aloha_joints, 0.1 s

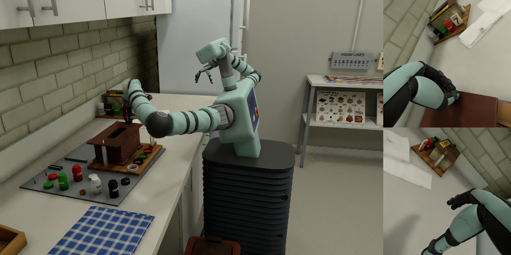R joints -30 83 88 133 137 -112 70, 327 -393 193, 0 0 -100, 100 0 0, 81, tips 13 -10 103, 18 89 104, 3 90 105. L joints 83 88 -46 115 120 -77 34, 520 234 142, 1 0 -100, -78 63 0, 4, tips 20 -35 102, 19 -49 104, 4 -55 105. Torso joints 145. Base. Camera -150 1392 640, 28 -88 -38, -95 -30 -1
[1.455, 1.540, -0.804, 2.002, 2.087, -1.351, 0.590, 0.05, 0.020, -0.035, 0.102, 0.019, -0.049, 0.104, 0.004, -0.055, 0.105, -0.525, 1.446, 1.541, 2.328, 2.398, -1.950, 1.219, 1.00, 0.013, -0.010, 0.103, 0.018, 0.089, 0.104, 0.003, 0.090, 0.105, 0.145, 0.000, 0.000, 0.000]

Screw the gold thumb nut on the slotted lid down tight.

[1.421, 1.521, -0.770, 1.939, 2.215, -1.366, 0.361, 0.00, 0.015, -0.049, 0.095, 0.018, -0.042, 0.102, 0.005, -0.042, 0.100, -0.526, 1.447, 1.545, 2.330, 2.400, -1.952, 1.222, 1.00, 0.013, -0.010, 0.103, 0.018, 0.089, 0.104, 0.003, 0.090, 0.105, 0.145, 0.000, 0.000, 0.000]
